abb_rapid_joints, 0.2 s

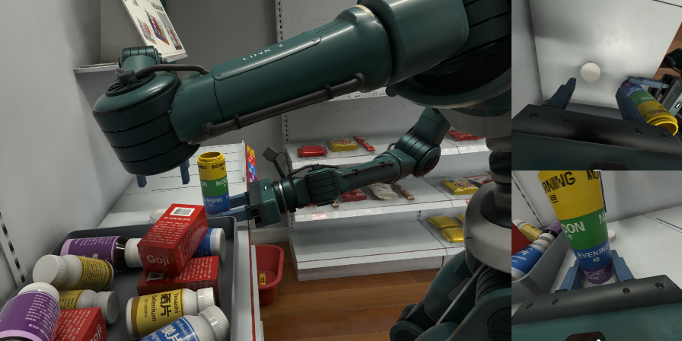R joints 22 -3 -72 86 -45 -36 67, 426 219 898, 76 63 -17, 64 -77 0, 48. L joints 69 45 -65 89 -104 99 -14, 512 258 970, 1 -1 -100, -81 -58 0, 74. Torso joints 432. Base. Camera -26 646 1202, 59 -73 -34, -80 -60 -8
T_ROB_R: MoveAbsJ [21.7,-2.6,-71.6,86.2,-45.5,-35.9,66.6], vmax, fine, tool0;
T_ROB_R: g_MoveTo 48.1;
T_ROB_L: MoveAbsJ [69.5,45.0,-65.2,89.1,-104.5,98.8,-14.4], vmax, fine, tool0;
T_ROB_L: g_MoveTo 73.8;
Set_torso [432.5];
Set_base [0.0,0.0,0.0];

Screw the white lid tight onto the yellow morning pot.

T_ROB_R: MoveAbsJ [21.7,-2.6,-71.5,86.2,-45.5,-35.9,66.7], vmax, fine, tool0;
T_ROB_R: g_MoveTo 38.4;
T_ROB_L: MoveAbsJ [67.6,43.9,-64.1,86.6,-106.8,98.0,10.0], vmax, fine, tool0;
Set_base [0.0,-0.1,0.0];
